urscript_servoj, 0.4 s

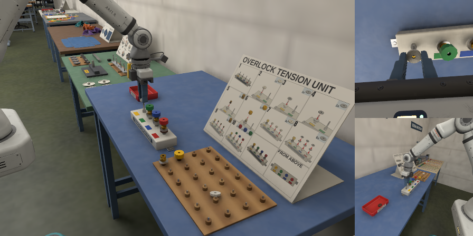R joints 12 30 104 0 46 -1, 570 -107 95, -1 1 -100, -19 -98 0, 25. Torso joints 530. Camera 79 -982 497, 54 72 -44, 80 -60 -1
servoj([0.2082, 0.5177, 1.8225, 0.0056, 0.8090, -0.0223])
rq_move(196)
set_torso([0.530])

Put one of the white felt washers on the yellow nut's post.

servoj([0.2069, 0.5257, 1.8268, 0.0054, 0.7966, -0.0209])
rq_move(255)
